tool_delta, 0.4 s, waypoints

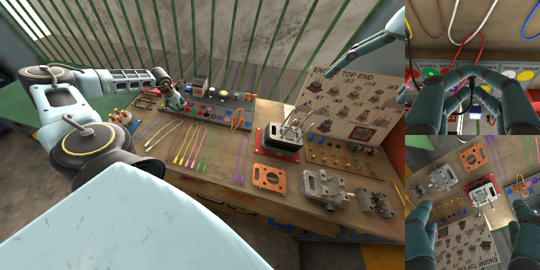R 355 172 272, 0 100 0, -74 0 68, 112, tips 19 -66 131, 19 66 131, -19 66 131, -19 -66 131. L -138 516 569, 12 94 32, -95 3 30, 0, tips 19 7 130, 19 -7 130, -19 -10 130, -19 8 131. Base. Head 43 54. Camera 1400, 0 81 59, 100 0 0

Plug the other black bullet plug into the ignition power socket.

R500500500500500500500 L502492498500501500500t500498499i500503499m500505498r500495498 B500500500 E498499
